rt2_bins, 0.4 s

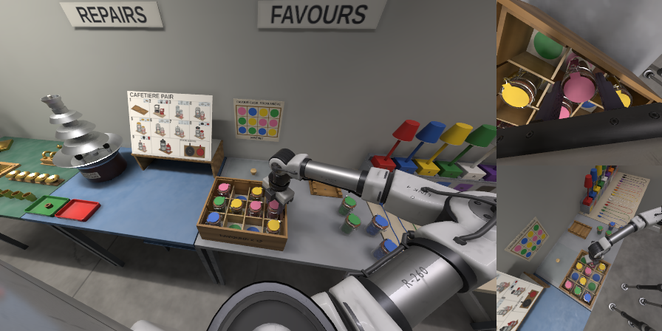R 633 45 867, -1 0 -100, -58 -82 0, 49. Base. Camera 250 26 1413, 70 23 -67, 31 -95 0

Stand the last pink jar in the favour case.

0 128 128 115 128 128 126 108 128 128 128
